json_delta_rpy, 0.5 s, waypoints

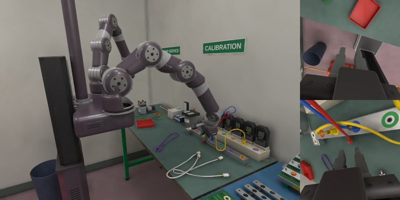R 556 -127 68, 23 53 -82, -1 -84 -54, 23. L 294 396 304, 0 0 -100, 10 -99 0, 23. Base. Camera -95 -831 533, 40 88 -25, 90 -42 -5

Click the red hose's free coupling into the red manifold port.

{"right": {"position": {"x": 21.5, "y": 24.2, "z": -38.4}, "rotation": {"roll": -0.3, "pitch": -1.7, "yaw": -0.9}}, "left": {"position": {"x": 0.2, "y": -0.1, "z": -0.1}}, "base": {"forward": 0.0, "left": 0.1, "turn_left": 0.0}}
